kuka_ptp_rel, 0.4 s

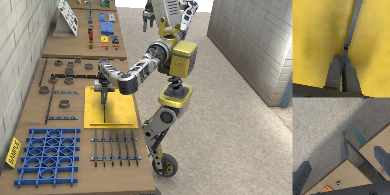R joints 7 113 16 119 -59 97 -147, 303 -354 262, 0 0 -100, 0 100 0, 110. L joints 114 94 -129 137 -103 83 -15, 262 342 31, -2 3 -100, -86 -51 0, 6. Torso joints 398. Base. Camera -454 1692 975, 28 -81 -51, -92 -38 10

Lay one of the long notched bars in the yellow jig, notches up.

R: PTP_REL {A1 -0.13, A2 0.08, A3 0.06, A4 -0.03, A5 0.03, A6 -0.07, A7 -0.01}
L: PTP_REL {A1 -1.06, A2 1.51, A3 -0.61, A4 -0.30, A5 -1.25, A6 -2.32, A7 -1.52}
L: GRIP(0.0)
